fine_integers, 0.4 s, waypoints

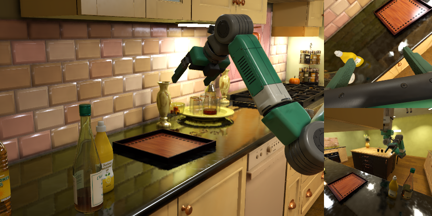R 443 188 354, 70 -29 -65, -49 -86 -14, 100. Camera -108 1158 491, 55 -81 -20, -83 -56 0
44304,18768,35436,26617,-7925,12639,10000

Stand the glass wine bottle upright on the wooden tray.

47706,24636,34564,28163,-3465,14053,9700
